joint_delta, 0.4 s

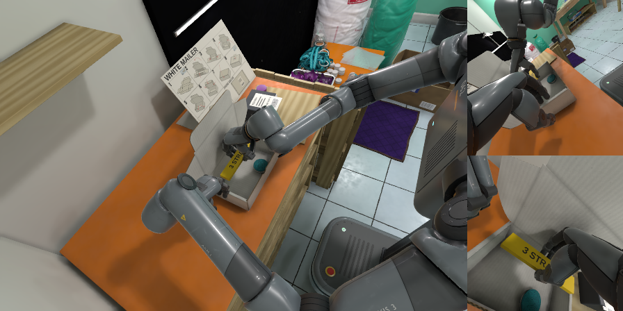R joints 48 11 -55 88 12 -89 68, 592 80 973, 0 -1 -100, 100 -2 0, 31, tips 17 21 124, 25 68 125, 6 68 125, -14 68 121. L joints 30 51 -13 91 98 -92 -65, 557 261 999, 0 -11 -99, 2 99 -11, 32, tips 17 -22 123, 26 -71 124, 6 -71 124, -15 -71 121. Torso joints 722. Camera 290 452 1641, 38 -44 -81, -86 -48 -14

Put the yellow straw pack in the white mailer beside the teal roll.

R497521450478508553541485t501514497i499492498m500495498r500499500 L500500500502500500501499t500500500i500500500m500500500r500499500
